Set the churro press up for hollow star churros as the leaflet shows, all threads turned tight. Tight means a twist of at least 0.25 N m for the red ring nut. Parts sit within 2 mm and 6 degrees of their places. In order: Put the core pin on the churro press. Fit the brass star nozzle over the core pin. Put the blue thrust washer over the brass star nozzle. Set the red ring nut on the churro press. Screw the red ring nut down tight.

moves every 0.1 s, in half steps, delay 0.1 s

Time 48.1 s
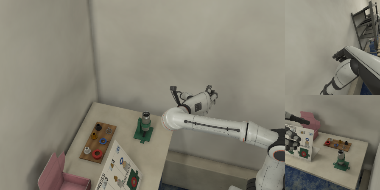C545 R565770526493546589599492512136t521485675i530648677m506649678r482650673l460647646e635743430

hold
R503500500 B503498500
B512493500
R500500503 B524486500
B535479500
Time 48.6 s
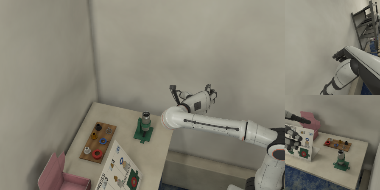C545 R563770528493545589599492512136t521485675i530648677m506649678r482650673l460647646e634743432

B543474500
B548471500
B551470500
B551470500
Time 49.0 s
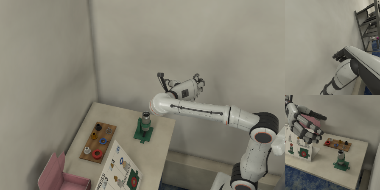C545 R551770548493546589599492512136t521485675i530648677m506649678r482650673l460647646e623743450

B549471500
B543474500
B533480500
B523486500
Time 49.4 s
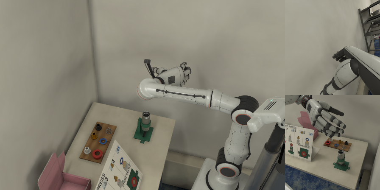C545 R538770569493546588599492512136t521485675i530648677m506649678r482650673l460647646e610743471

B511493500
hold
hold
hold
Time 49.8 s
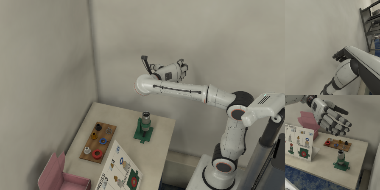C545 R536770573493546589599492512136t521485675i530648677m506649678r482650673l460647646e606743477

hold
hold
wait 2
Ri499500500m500497500
Ri497500500m500473498r500485502l500497502
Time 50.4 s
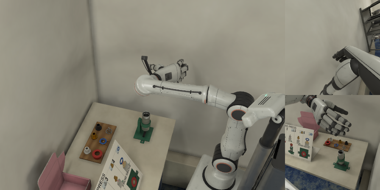C545 R536770573493546589599492512136t521485675i530648677m506649678r482650673l460647646e606743477

Ri494500500m501437479r501441491l502469509
Ri493500499m502423446r502416458l509424494
Rm503444439r503428424l511413455
Rm502476456r501466433l506444432
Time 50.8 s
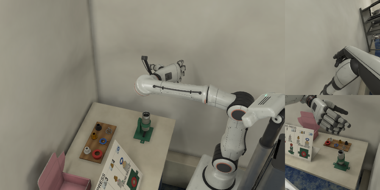C545 R536770573493546589599492512111t521484675i524647677m507586655r483590662l464611655e606743477

Rr501494464l502483451
Rm500498491l501501480
Ri499501500m500500493r501501497l501501493
R496508499497498500500t500506501i499496500l501501495
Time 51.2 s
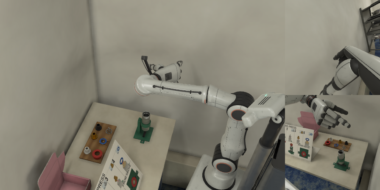C545 R536770573493546589599492512097t521484675i522643678m509562611r485557595l469554590e606743477

R486522497494492500500t500511501i500490500
R472540494492484500500t500513501i500488500l500501499
R462554490489478500500t500513500i500489500
R452566488487472498500t500512500i500488500
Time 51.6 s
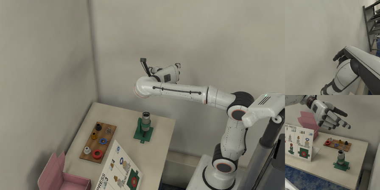C545 R532775572488549586598492518081t522495677i522633678m509562606r486557594l470555585e606743477

R446576488484470498500t500513500i500488500
R442582487483468497500t500513500i500489500
R441580485484468496500t500512500i500488495
R441582485486468497500t500510499i500488489
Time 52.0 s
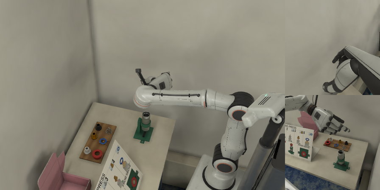C545 R519792569472558577592493539059t522511677i521619678m509562605r486557594l469555585e606743477

R441580485486468497500t500509494i501488482
R439582486486466494500t500510486i502489483
R441582488486466494500t500509484i501497491
R441582488486468494500t500503491i501497496
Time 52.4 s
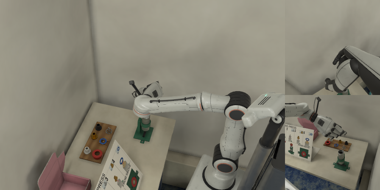C545 R504811565458566563580494559036t522524671i523602660m509562605r486557594l469555585e603743478

R441584488487468493500t501506490
R442584489486466491500
R445586492487466490500t501504495i500499500
R446586494489466489500t501502499
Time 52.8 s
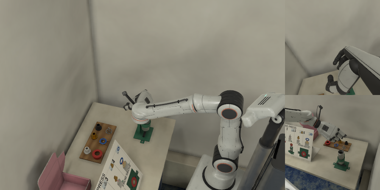C545 R490830562450573546564497577027t523533656i524599656m509562605r486557594l469555585e595744480

R448586495487468487500t500501502i501496499m500500499r500500499l501500499
R449586497487468484500t501500500i500499500m501500500r500499500l501500500
R452586499489468483500t500501499m500500501
R460578502490470484500m500500501r500500501
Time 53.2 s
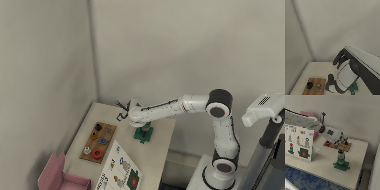C545 R478850559449582527544498590024t523534656i524597656m509562605r486557593l470555585e584747484

R469568502492472486500i500501500
R476554501493478487500
R483540503496486490500
R491522503499492496500
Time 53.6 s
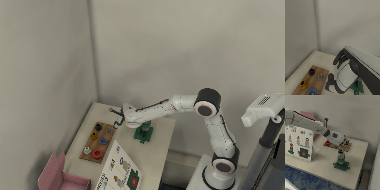C545 R471867559456589511525500597024t524535654i524598656m509562606r486557594l470555585e574751489

R499506501
hold
hold
hold
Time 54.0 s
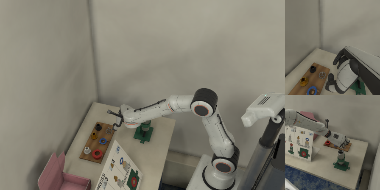C545 R469870559457590509522500598024t524535654i524598656m509562606r486557594l470555585e572752491

hold
hold
R503496500
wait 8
R496512501
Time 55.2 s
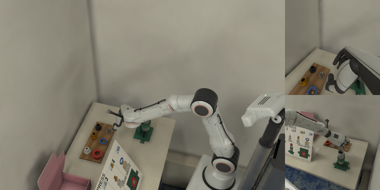C545 R469870559457590509522500598024t524535654i524598656m509562606r486557594l470555585e572752490

R486526505
R476544510
R469554511
R469558511
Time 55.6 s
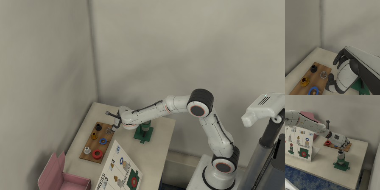C545 R466875560457590509522500598024t524535654i524598656m509562606r486557594l470555585e567755492

R473552510
R479542507
R483536503
R487526501
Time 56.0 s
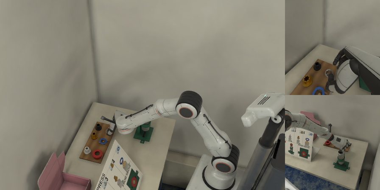C545 R460887562457590509522500598024t524535654i524598656m509562606r486557594l470555585e557762496

R493520501
R496508501
hold
hold
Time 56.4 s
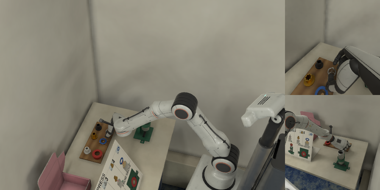C545 R457892563457590509522500598024t524535654i524598656m509562606r486557594l470555585e554766497

Rt500503500i500497500
Ri500498500m500500499
Rt501509498i501492497m500500497r500500497l500500497
Rt500501500i500499500m500500499r500500499l500500499
Rt500505498i501493498m500500498r500500498l500500498
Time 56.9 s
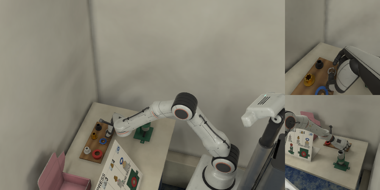C545 R457892563457590509522500598018t524539654i524595656m509562605r486557593l470556585e554766497

Rt500497502i500501502m500500502r500500502l500500501
Rt500501500i500497500m500500501r500500501
Rt500498501i499502501m500500502r500500502
hold
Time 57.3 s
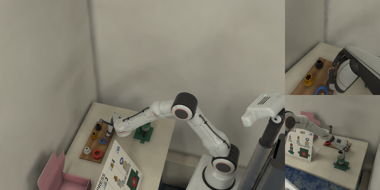C545 R457892563457590509522500598015t524540654i524593656m509562605r486557594l469556584e554766497

hold
R501498501
R501500501t500504500i500498500
Rt500506500i500496500
Ri500496500
Ri500495500
